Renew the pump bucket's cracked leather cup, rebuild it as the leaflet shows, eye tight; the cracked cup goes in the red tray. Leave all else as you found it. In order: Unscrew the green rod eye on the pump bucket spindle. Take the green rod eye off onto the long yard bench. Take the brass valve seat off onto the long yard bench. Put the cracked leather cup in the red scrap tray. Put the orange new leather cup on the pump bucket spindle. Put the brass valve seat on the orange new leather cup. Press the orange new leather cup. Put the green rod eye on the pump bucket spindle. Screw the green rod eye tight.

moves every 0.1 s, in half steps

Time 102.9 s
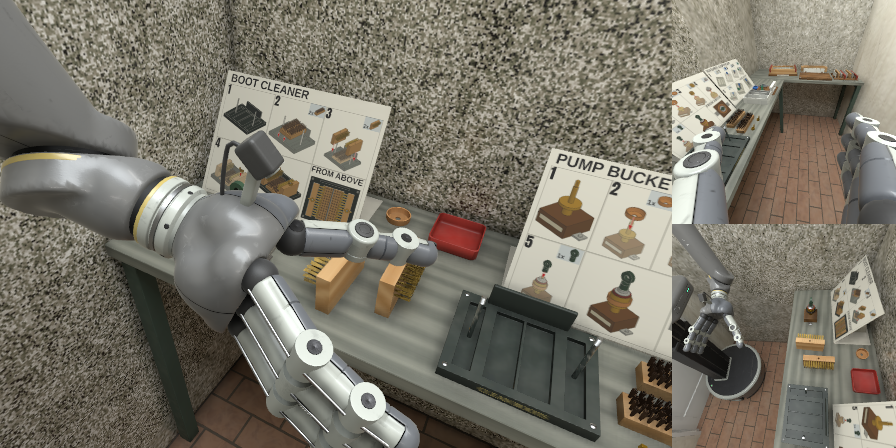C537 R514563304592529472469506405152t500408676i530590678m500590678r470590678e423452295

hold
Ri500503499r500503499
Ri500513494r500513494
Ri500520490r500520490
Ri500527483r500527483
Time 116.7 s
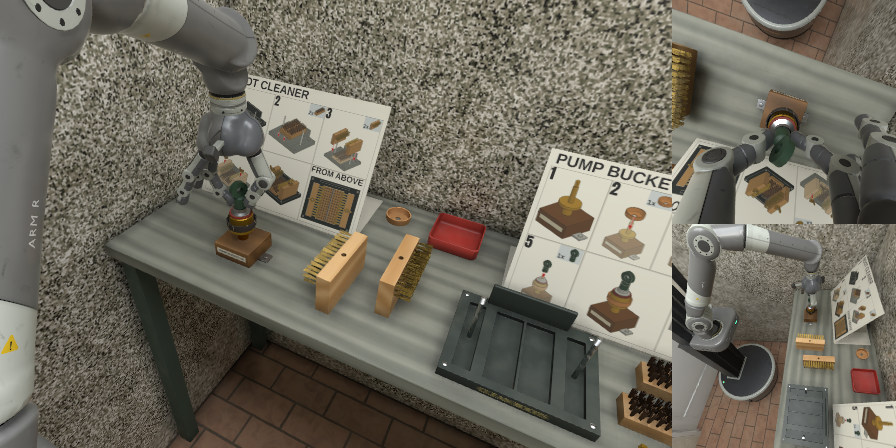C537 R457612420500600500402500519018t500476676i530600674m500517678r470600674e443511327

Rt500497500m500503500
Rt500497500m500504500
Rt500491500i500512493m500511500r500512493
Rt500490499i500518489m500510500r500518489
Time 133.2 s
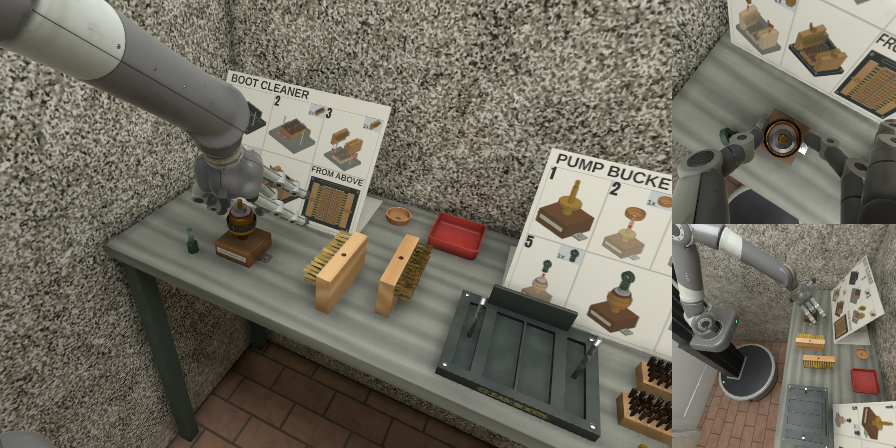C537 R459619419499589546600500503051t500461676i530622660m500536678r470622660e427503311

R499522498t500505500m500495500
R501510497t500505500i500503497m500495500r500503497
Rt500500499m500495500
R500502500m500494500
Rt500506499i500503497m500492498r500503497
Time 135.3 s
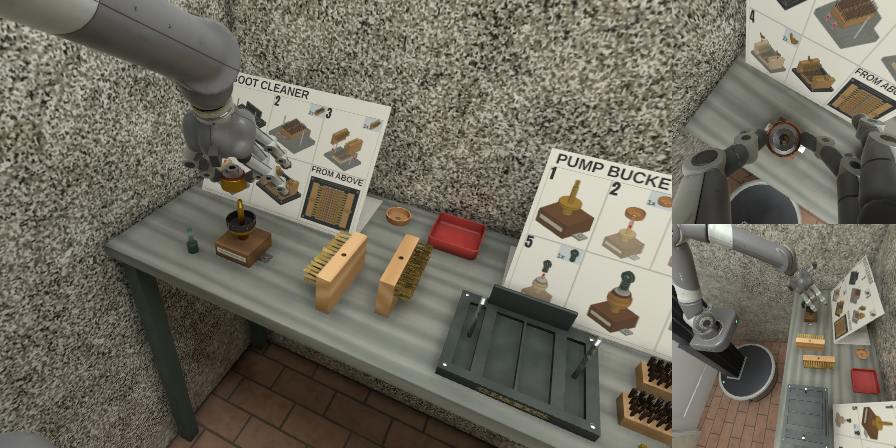C537 R455600422498589546600500506041t500466675i530597676m500530678r470596675e426500304

R438534548500484500500
R437546551500484500500
R435546551500484500500
R435546551503484501500
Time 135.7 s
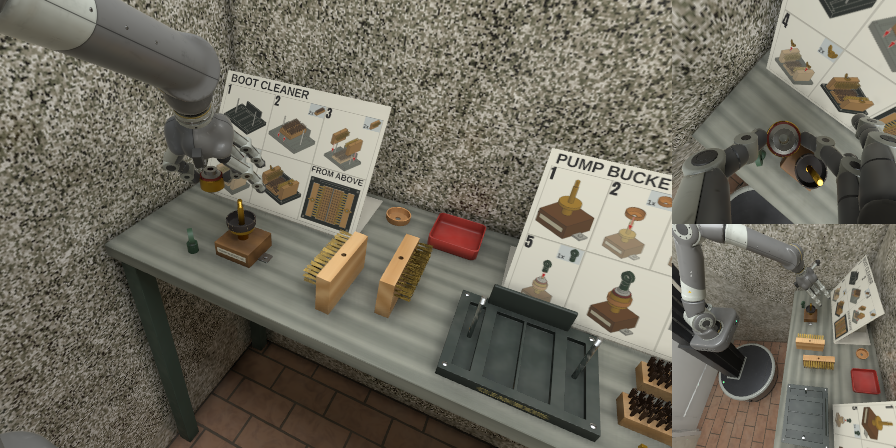C537 R440609433492589544598500518041t500466675i530597676m500530678r470596676e421506316

R434546549503484501500
R446544541502486499500
R456542534502486499500
R472544522e490526533
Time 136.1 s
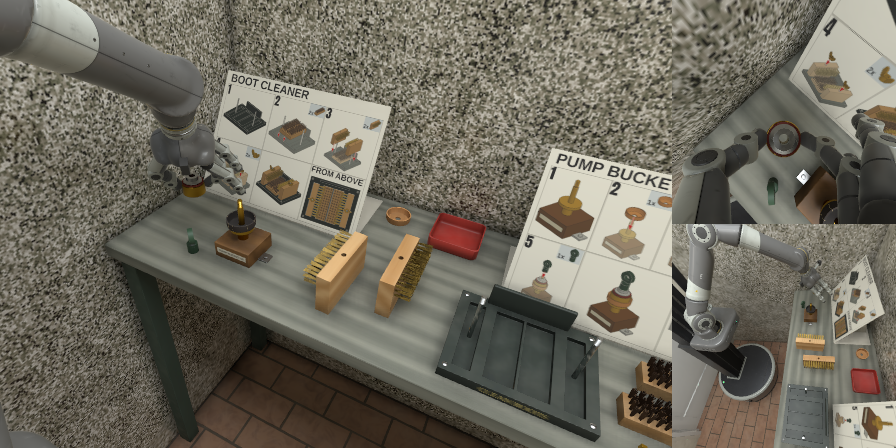C537 R428619443488589544596499529041t500466675i530597676m500530678r470596676e418514326

R484548514e490524527
R492548507e497520522
R498550501e503516520
R501548497501500502500e504514520
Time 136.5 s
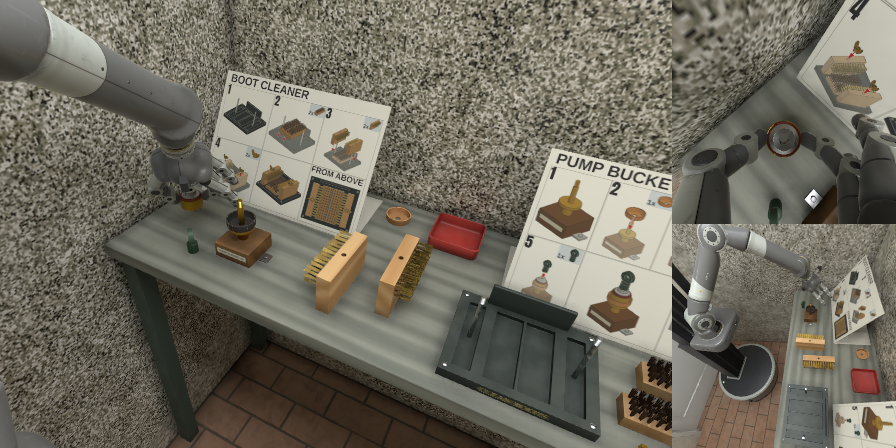C537 R425631445487589544596500529041t500466675i530597676m500530678r470596676e417519331

R499542498
R499530498
R502520499
hold
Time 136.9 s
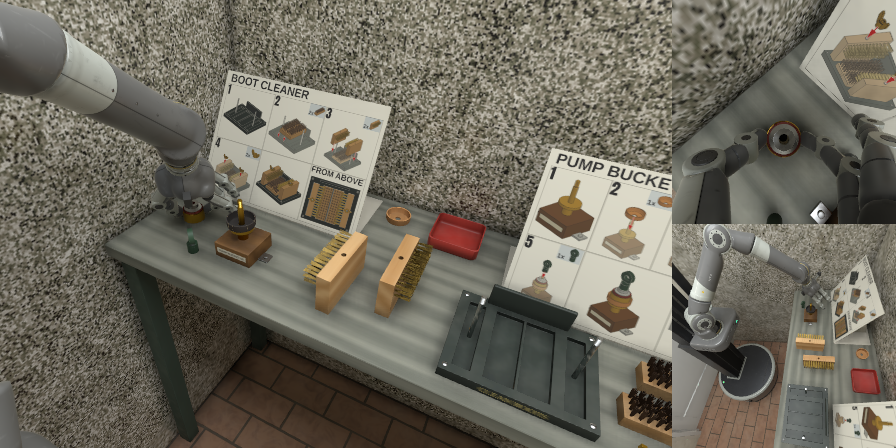C537 R425638445486589544596500530041t500466675i530597676m500530678r470596676e418521335

R501500497
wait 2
R500502500t500513497m500479494
Rt500501500m500499500
Rt500499500m500501500
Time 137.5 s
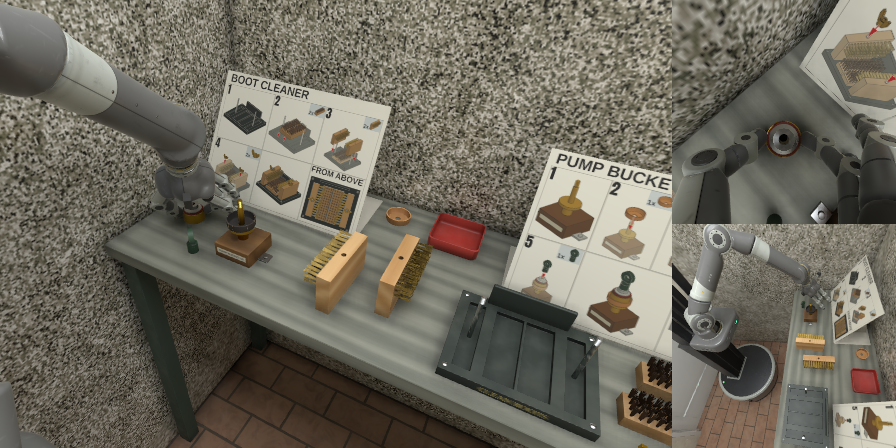C537 R425638445486589544595500530044t500465676i530597676m500532678r470596676e418521334

Rt500497500m500502500
Rt500497500m500502500
Rm500502500
hold
Rt500500499
R500490500t500493500i500511494m500508500r500507497
R500468500t500491500i500517490m500510500r500521488
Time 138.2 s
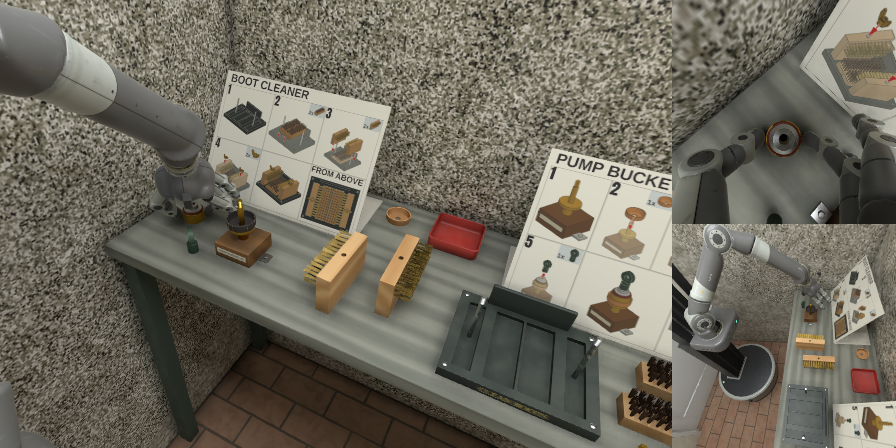C537 R425638445487589544595500530052t500461675i530599675m500536678r470598675e417521334

R500448500i500516490r500518489
R499438498i500515489r500516489
R504438499i500512491r500511491
R505436496i500509493
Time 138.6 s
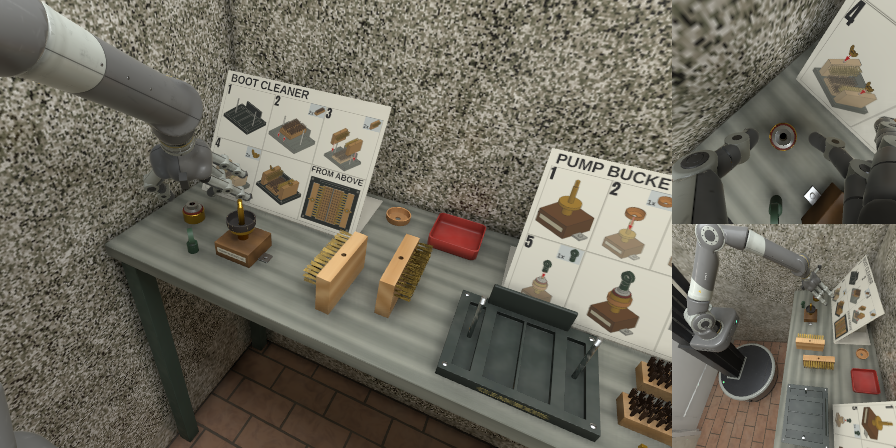C537 R425625444486589544596500530067t500454676i530620661m500544678r470620661e417517329

R515434489500504500500i500505496r500504496
R527430478500510500500
R540432468500514500500r500502499
R557442456500516500500
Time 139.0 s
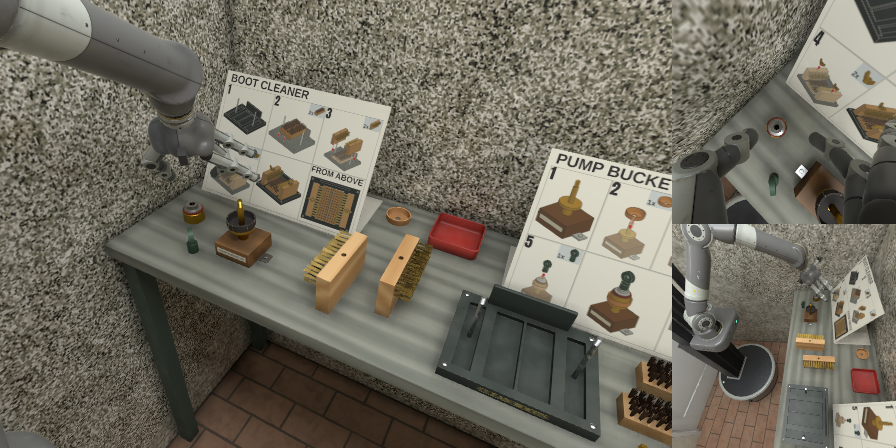C537 R431610440489588545597500523067t500454676i530624657m500544678r470624657e419510320

R569462447500516500500
R575482441500516500500
R577498440500516500500e518476460
R573504442498518501500
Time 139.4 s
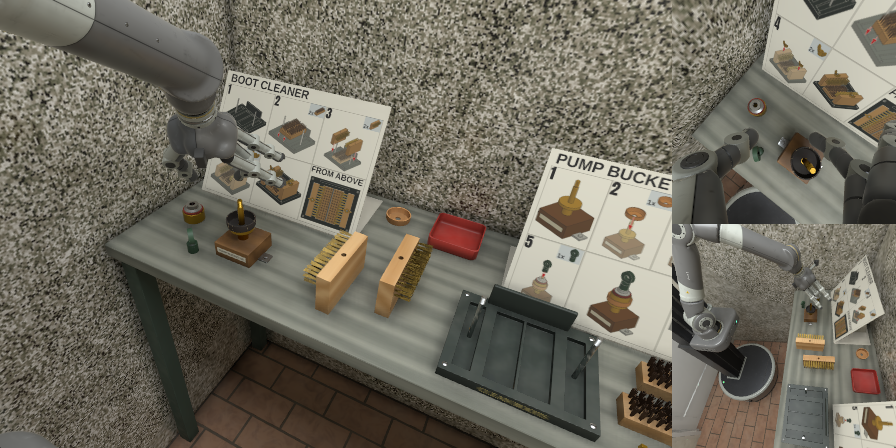C537 R447605427495588547599500511067t500454676i530624657m500544678r470625657e424503309

R561512450497514499500
R545526464499510498500
R529542480
R512550492
